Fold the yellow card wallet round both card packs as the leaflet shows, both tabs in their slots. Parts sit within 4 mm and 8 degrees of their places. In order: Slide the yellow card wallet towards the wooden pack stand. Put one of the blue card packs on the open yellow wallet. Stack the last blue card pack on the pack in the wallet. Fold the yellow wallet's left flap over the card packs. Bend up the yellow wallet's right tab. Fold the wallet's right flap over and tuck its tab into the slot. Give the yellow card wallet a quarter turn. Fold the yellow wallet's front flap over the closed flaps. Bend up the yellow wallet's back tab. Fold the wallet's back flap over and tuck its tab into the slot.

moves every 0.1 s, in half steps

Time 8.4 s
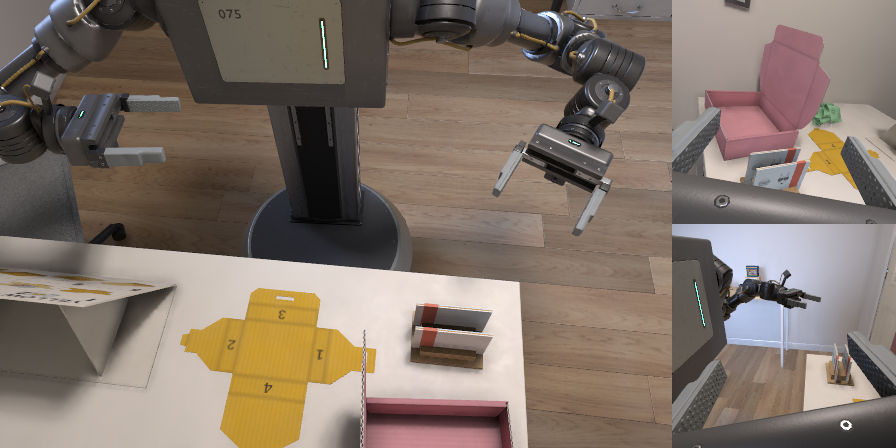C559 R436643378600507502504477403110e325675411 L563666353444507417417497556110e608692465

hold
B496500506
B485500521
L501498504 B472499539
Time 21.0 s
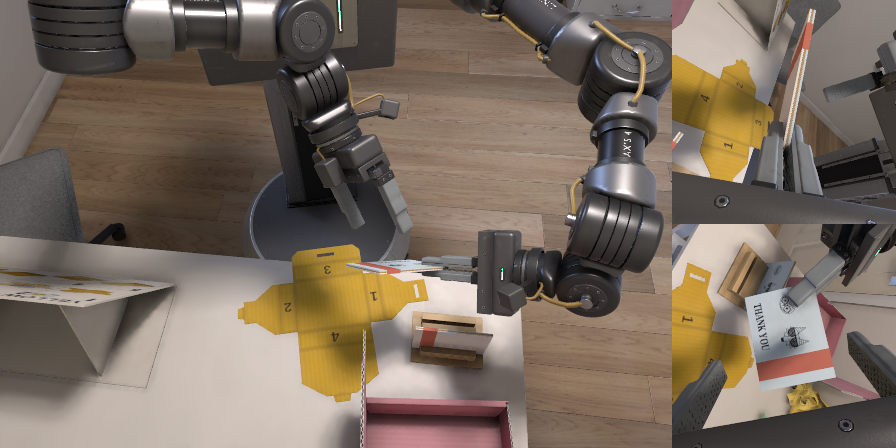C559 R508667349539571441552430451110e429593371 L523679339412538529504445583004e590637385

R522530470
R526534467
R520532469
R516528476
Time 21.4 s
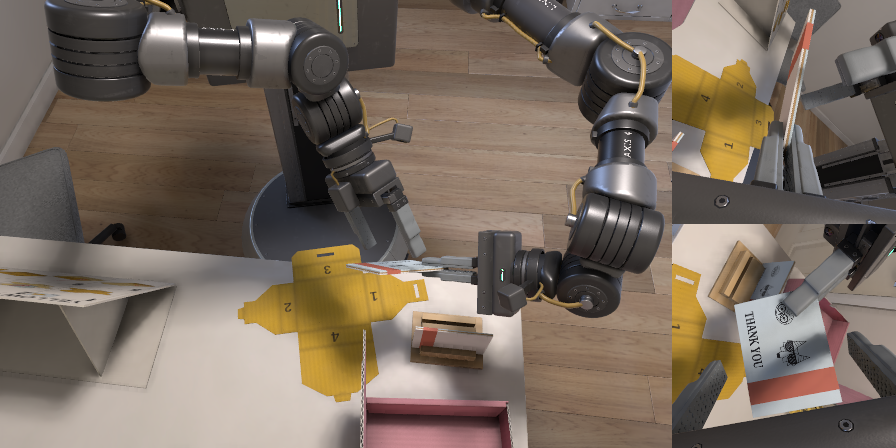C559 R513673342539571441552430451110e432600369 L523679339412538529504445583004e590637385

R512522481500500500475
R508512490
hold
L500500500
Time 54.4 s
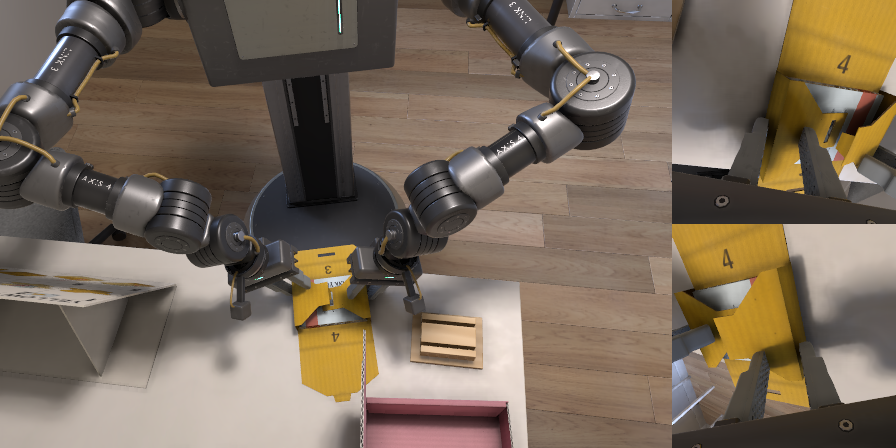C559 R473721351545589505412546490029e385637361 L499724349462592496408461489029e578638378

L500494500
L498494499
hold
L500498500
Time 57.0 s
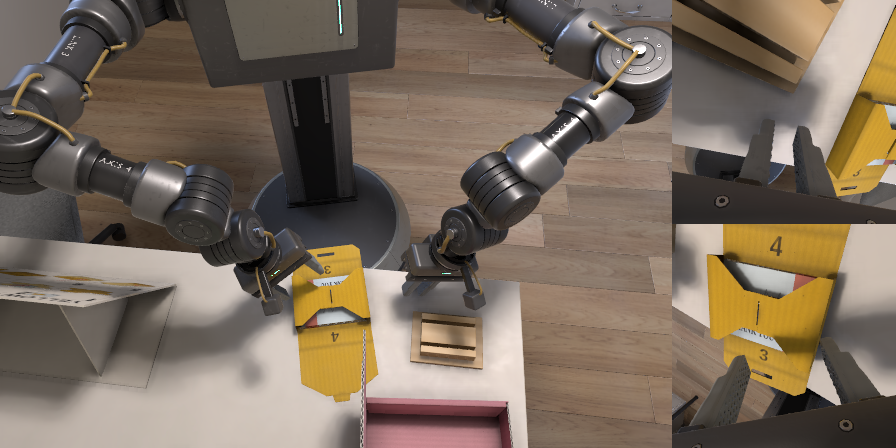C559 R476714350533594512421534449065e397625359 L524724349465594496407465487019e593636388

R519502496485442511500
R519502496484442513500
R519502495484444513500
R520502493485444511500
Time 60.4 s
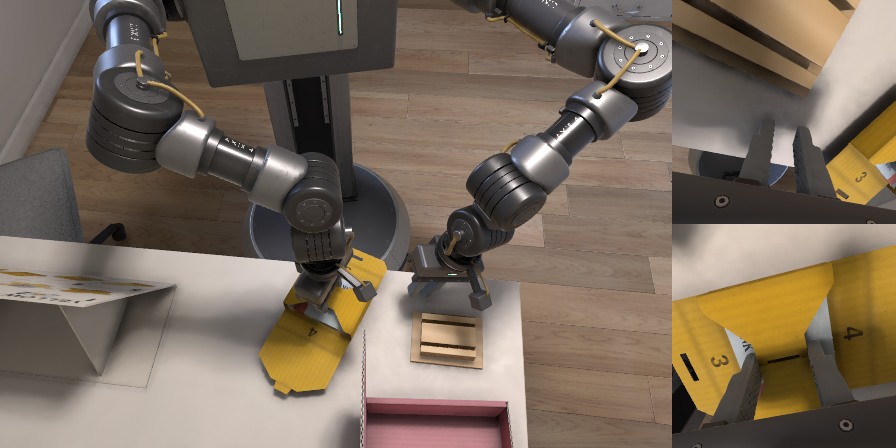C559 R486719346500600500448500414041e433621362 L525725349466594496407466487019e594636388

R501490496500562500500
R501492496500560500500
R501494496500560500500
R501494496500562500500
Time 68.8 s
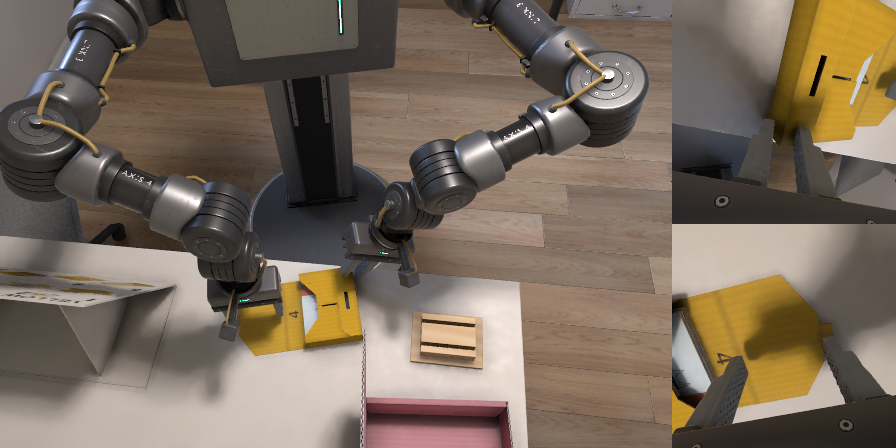C559 R455723339500600499401500487070e401630358 L495722358454589493412454488019e583640381

R533524502
R527528502
R521518502
R513506501
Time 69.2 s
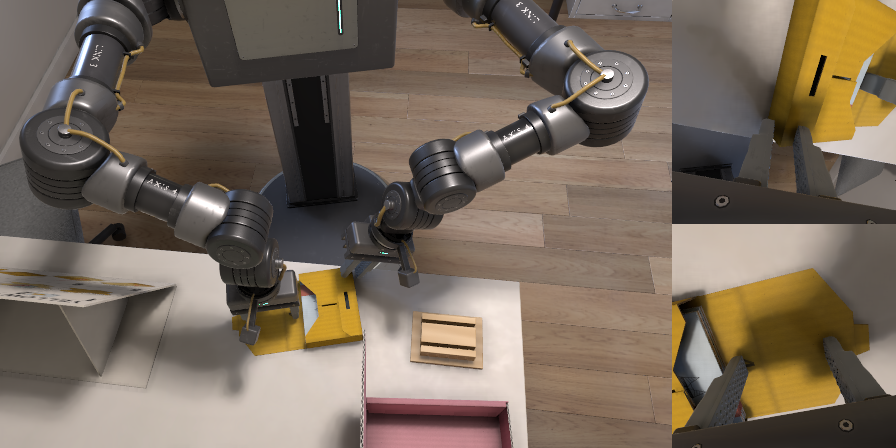C559 R461727340500600500401500487070e408633358 L495722358454589493412454488019e583640381

R509500499
R506502500
R506502500
R509500499
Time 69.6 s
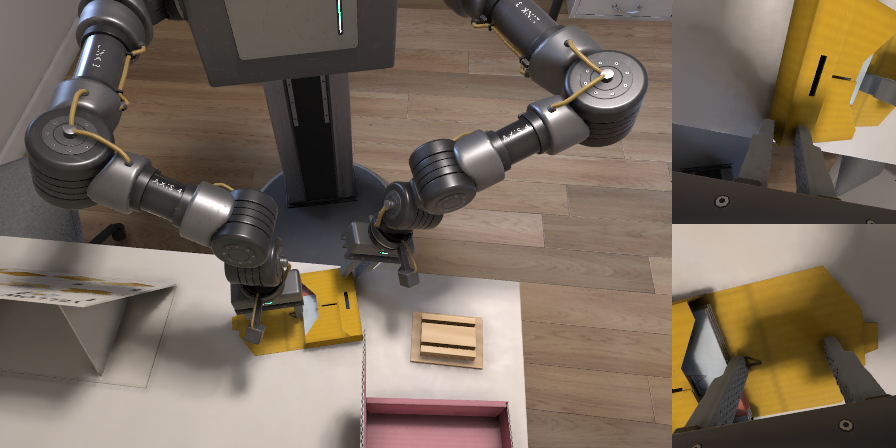C559 R463728340500600500401500487070e410633358 L495722358454589493412454488019e583640381

R509500499
R508500501
hold
R498500499
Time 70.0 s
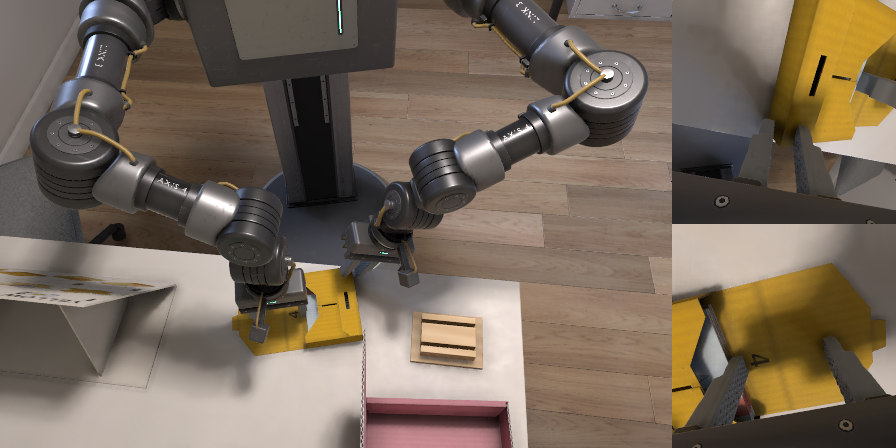C559 R464727340500600500401500487070e411633358 L495722358454589493412454488019e583640381

R482496495
R464488493
R451476494
R440468494498500499500
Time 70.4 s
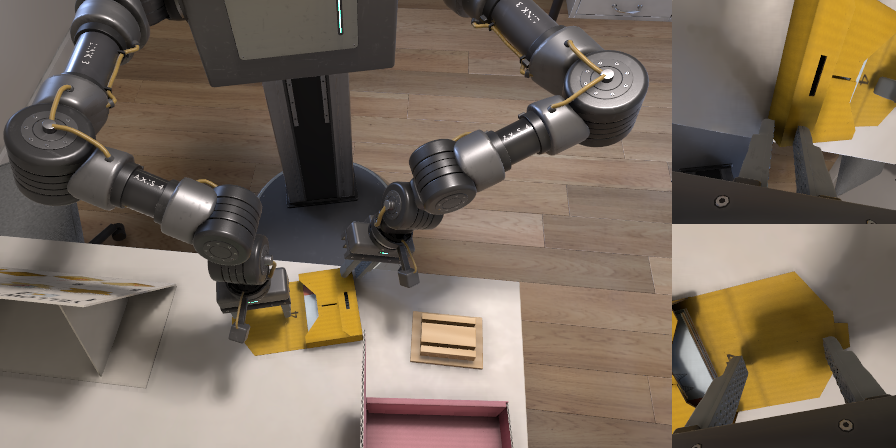C559 R456724340500600499401500487070e405631358 L495722358454589493412454488019e583640381

R426472493490500498500
R413482492480500497500
R417492494477500498500
R431498495482500497500
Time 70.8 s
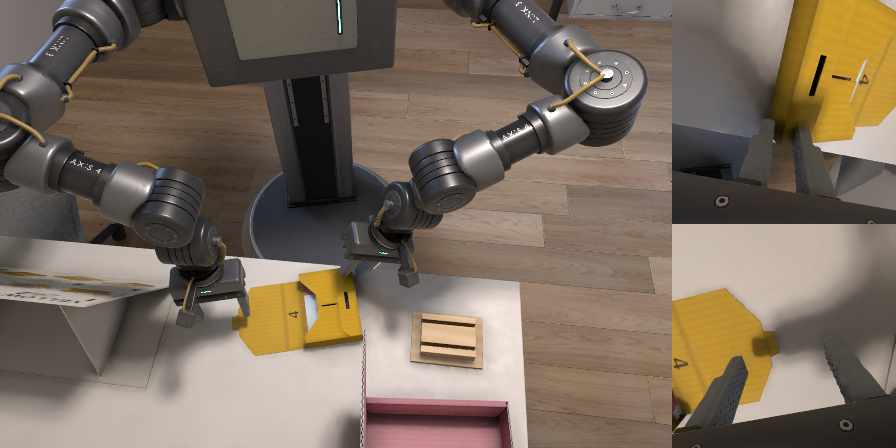C559 R438720338502599485401500487070e385628361 L495722358455589493412454488019e583640381

R463500496490500498500
R488500498
hold
hold
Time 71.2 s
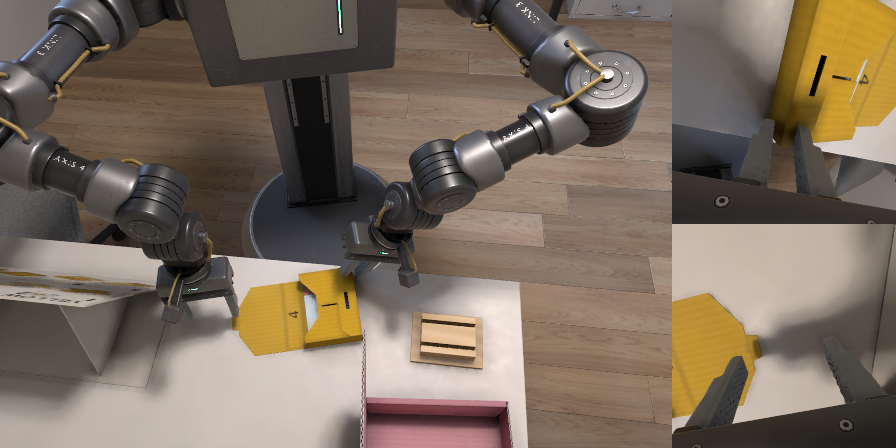C559 R435720338502598483401500487070e380628363 L495722358454589493412454488019e583640381

hold
hold
R501502498
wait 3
R523502500506500500500
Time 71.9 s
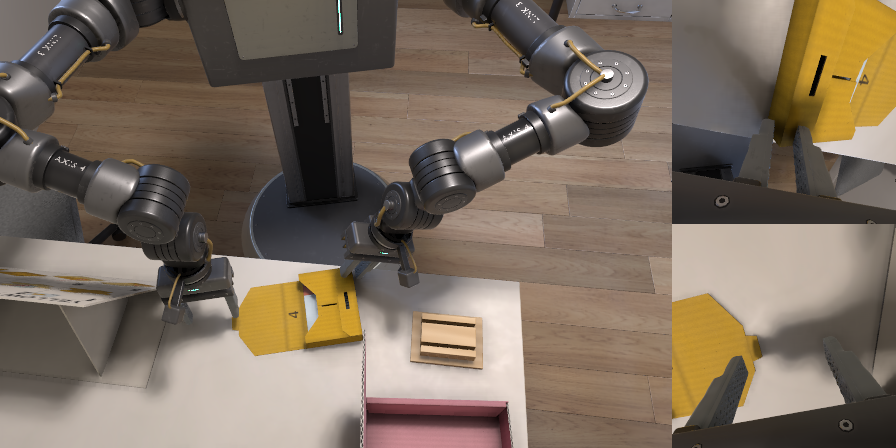C559 R435720338502598483401500487070e380628363 L495722358454589493412454488019e583640381

R551504502513500501500e551500485
R573506504520500499500e575500482
R585508507522500498500
R579508507516500498500
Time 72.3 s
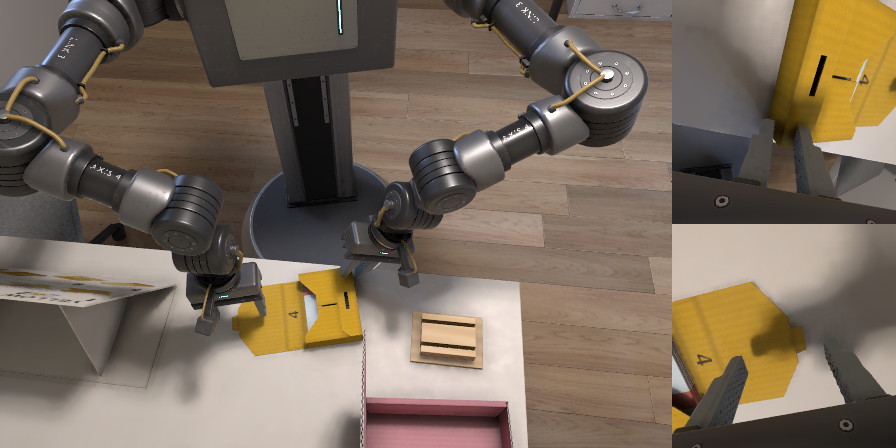C559 R450721339503600496401502487070e394629359 L495722358454589493412454488019e583640381

R568508507509500499500
R559508508504500500500
R554510506
R542512503
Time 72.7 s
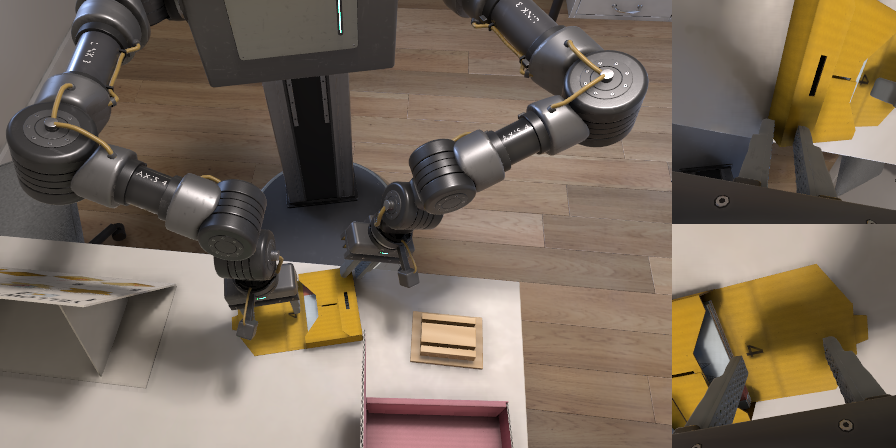C559 R463723341503600500401503487070e407631358 L495722358454589493412454488019e583640381

R529512503
R515514501
R506514500
R501510498
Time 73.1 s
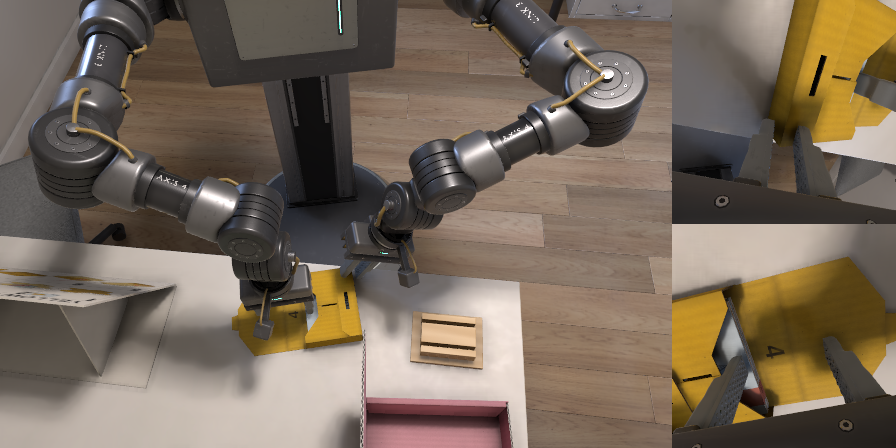C559 R467726341503600500401503487069e411633358 L495722358454589493412454488019e583640381

hold
hold
R500506494
hold
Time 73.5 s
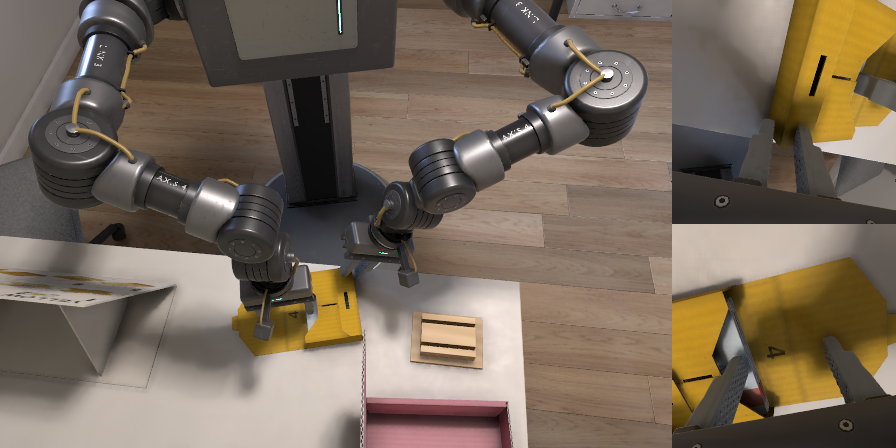C559 R468726341504600500401504487070e411633358 L495722358454589493412454488019e583640381

R498504493
hold
hold
hold
R493494497
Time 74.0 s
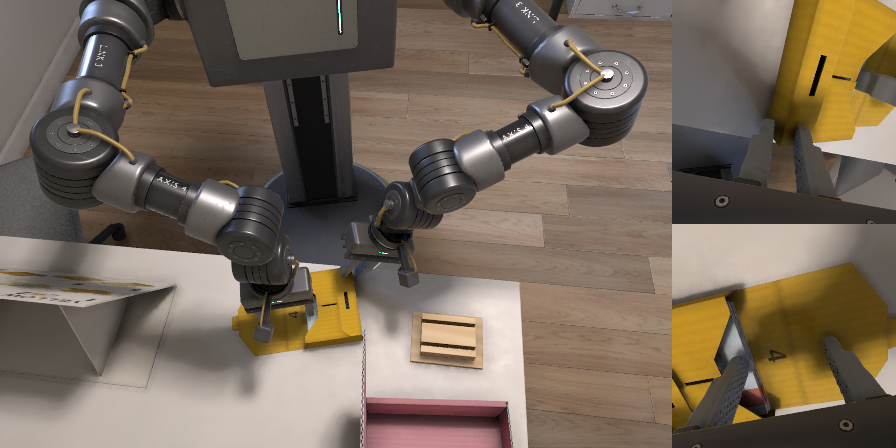C559 R468726340504600500401504487070e411633358 L495722358454589493412454488019e583640381

R482486495
R461482496
R438486493501500503500
R414488491500500511500e451474505
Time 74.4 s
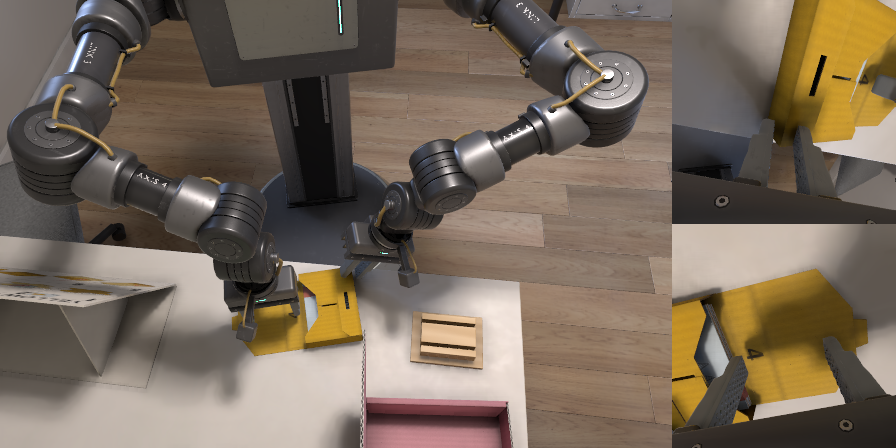C559 R460723339503600500401503487070e404631358 L495722358454589493412454488019e583640381

R400490487498500521500e469454508
R396492486496500526500e480458507
R398496487496500528500e487472506
R418510490498500523500
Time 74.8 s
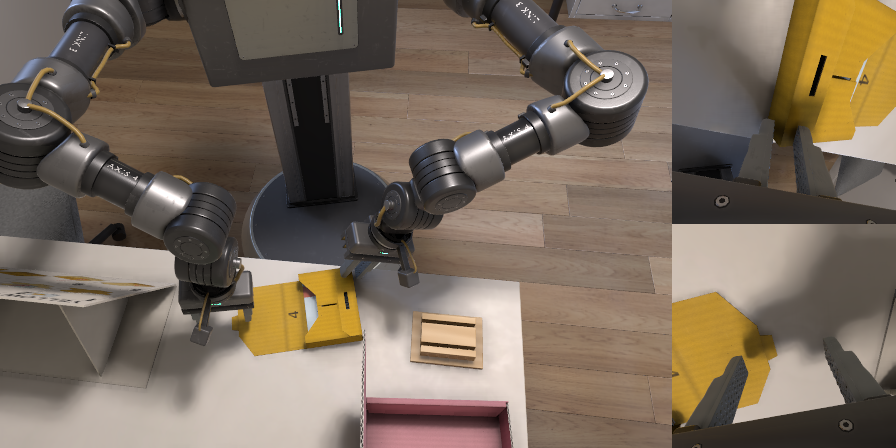C559 R438721337486599498402486487070e399623359 L495722358454589493412454488019e583640381

R443520491499500515500
R472528496
R494524500
R506514500
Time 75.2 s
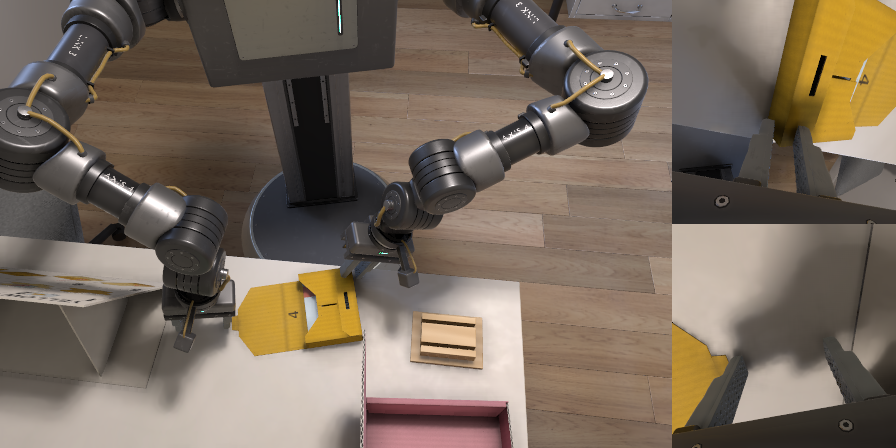C559 R430725336479598497403479488070e398626359 L495722358454589493412454488019e583640381

R513506501
hold
R509502499
R506500500
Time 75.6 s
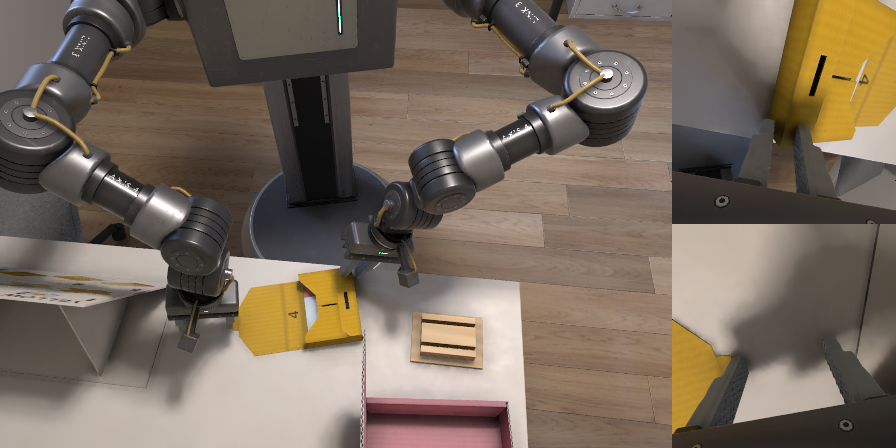C559 R431726336479598497403479488069e399626359 L495722358455589493412454488019e583640381

R504496500
R506492500
R509490499
R515490501
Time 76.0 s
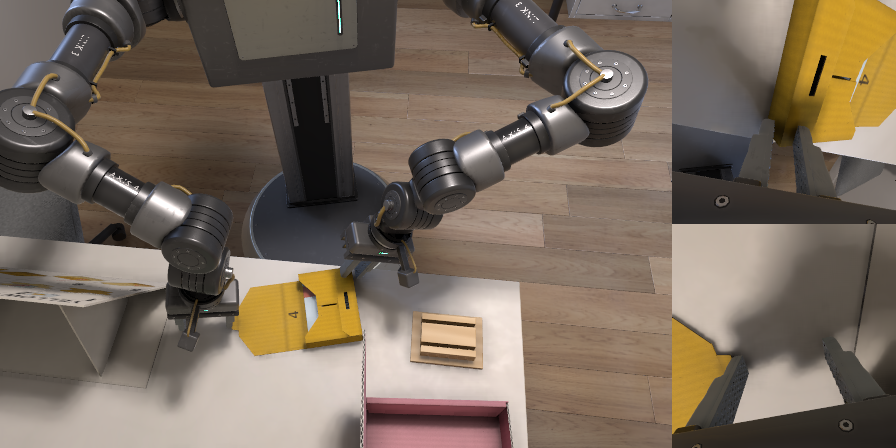C559 R431725336479598497403478488069e399625359 L495722358455589493412454488019e583640381

R519492501
R521498502
R519506501
R515512501
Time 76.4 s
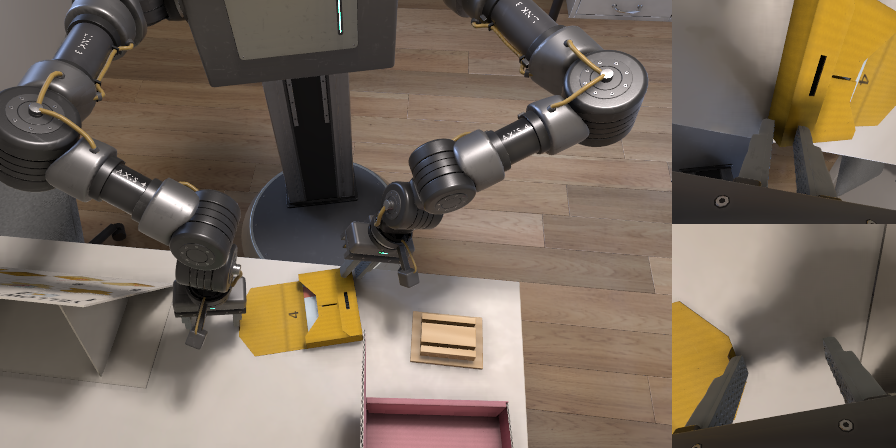C559 R435724336479598497403479488069e402625359 L495722358454589493412454488019e583640381

R513512501
R506508500
hold
R498492499
